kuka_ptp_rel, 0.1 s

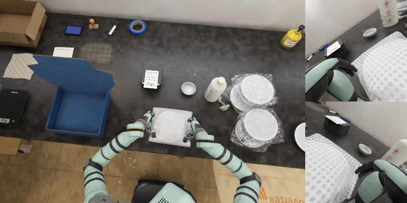R joints 42 38 -37 119 57 -101 98, 496 -99 53, 1 25 -97, 100 -5 0, 70, tips 13 -2 105, 17 80 105, 3 80 105. L joints 37 31 -26 116 58 -102 82, 506 105 56, -1 -26 -97, -100 5 0, 70, tips 13 2 104, 18 -81 105, 3 -80 105. Torso joints 211. Base. Camera 189 60 1185, 36 4 -93, 11 -99 0

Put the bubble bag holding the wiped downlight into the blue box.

R: PTP_REL {A1 -0.85, A2 -0.33, A3 -0.65, A4 -0.93, A5 -1.91, A6 1.92, A7 -0.92}
R: GRIP(69.5)
L: PTP_REL {A1 -0.80, A2 -0.22, A3 -0.58, A4 -0.90, A5 -1.68, A6 2.05, A7 -1.11}
L: GRIP(69.8)
